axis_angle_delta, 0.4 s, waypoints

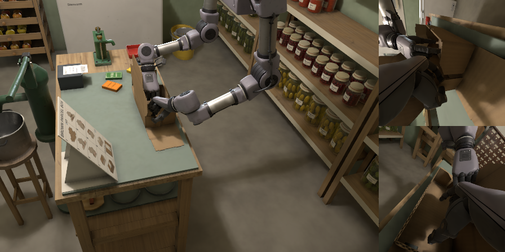R 343 -34 850, 0 0 -100, 4 100 0, 61, tips 14 -8 123, 25 92 127, 5 44 74, -11 40 66, -27 38 60. L 387 102 859, 70 1 -71, -1 100 1, 0, tips 15 -37 108, 21 -49 110, 5 -45 62, -12 -43 56, -28 -40 51. Base. Camera 588 1114 1726, -26 -71 -66, -95 30 6

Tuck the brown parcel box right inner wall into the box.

right position: -1.0 -1.5 11.7; rotation: 0.93 -0.03 0.35 0.6; gripper: 7.1; thumb: 0.1 -0.4 0.0; index: 0.2 1.3 -0.2; middle: 0.0 0.0 0.1; ring: 0.0 0.0 0.0; little: 0.0 0.0 0.0
left position: -0.2 0.0 -0.3; rotation: 0.77 0.60 -0.22 0.5; thumb: 0.5 -1.9 -0.9; index: -0.1 2.0 -2.0; middle: 0.0 0.0 0.0; ring: 0.0 0.1 0.1; little: 0.0 0.1 0.0
base: 0.0 0.0 0.0
